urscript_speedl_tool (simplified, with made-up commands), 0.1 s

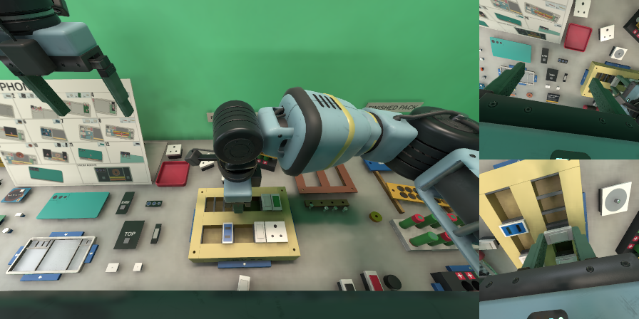R -4 374 191, 0 100 0, -2 0 100, 43. L -267 178 271, 0 100 0, 100 0 0, 110. Base. Head 0 50. Camera 449, 0 77 64, 100 0 0

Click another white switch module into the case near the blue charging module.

right: speedl(in_tool([0.001, 0.000, 0.068, 0.00, 0.00, 0.00]), a=5)
right: rq_move(178)
left: speedl(in_tool([0.000, 0.000, 0.000, 0.00, 0.00, 0.00]), a=5)
left: rq_move(0)
set_base([0.000, 0.000, 0.00])
set_head([0.00, 0.00])
